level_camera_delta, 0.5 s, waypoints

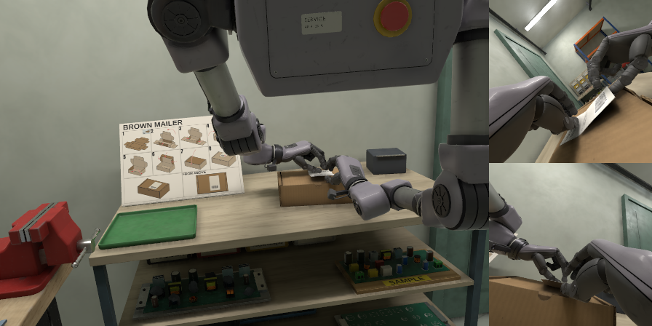R 232 322 1048, -31 39 87, 21 -86 46, 15, tips 15 32 125, 22 62 125, 5 62 125, -11 40 66, -27 38 60. L 223 329 1136, 69 71 12, -72 70 -2, 3, tips 15 -39 125, 21 -56 126, 5 -56 125, -11 -40 67, -27 -38 60. Base. Camera 1268, -2 25 97, 100 8 0

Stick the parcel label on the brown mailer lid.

R504483493497485491498t500501500i500499500m500500500r500500500l500500500 L497477499500500501520t495519501i500500499m500501499r500500500l500500500 B500500500
